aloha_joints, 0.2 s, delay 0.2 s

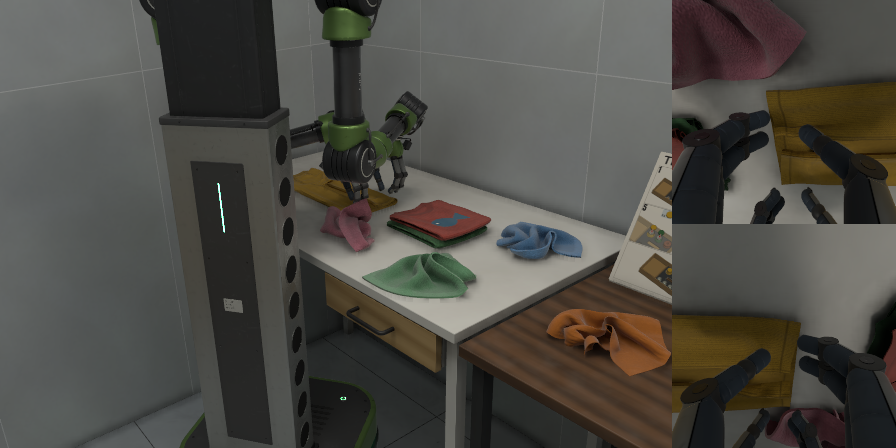R joints 11 -10 113 38 -97 116, 389 -217 833, -14 1 -99, -45 -89 5, 26, tips 0 -22 145, 12 21 146, -12 22 146. L joints -69 6 97 -38 -107 -75, 295 -150 832, 4 -14 -99, 72 69 -7, 28, tips 0 23 146, 12 -22 147, -12 -22 146. Torso joints 649. Base. Camera -1365 -681 1479, 87 31 -38, 32 -95 -5
[-1.196, 0.098, 1.688, -0.661, -1.875, -1.303, 0.23, 0.000, 0.023, 0.146, 0.012, -0.022, 0.147, -0.012, -0.022, 0.146, 0.196, -0.172, 1.978, 0.658, -1.694, 2.018, 0.21, 0.000, -0.022, 0.145, 0.012, 0.021, 0.146, -0.012, 0.022, 0.146, 0.649, 0.000, 0.000, 0.000]

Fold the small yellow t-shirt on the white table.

[-1.208, 0.096, 1.689, -0.679, -1.872, -1.322, 0.22, 0.000, 0.024, 0.145, 0.012, -0.022, 0.147, -0.012, -0.022, 0.146, 0.195, -0.180, 1.983, 0.655, -1.679, 2.023, 0.23, 0.000, -0.023, 0.145, 0.012, 0.022, 0.147, -0.012, 0.023, 0.147, 0.649, 0.000, 0.000, 0.001]
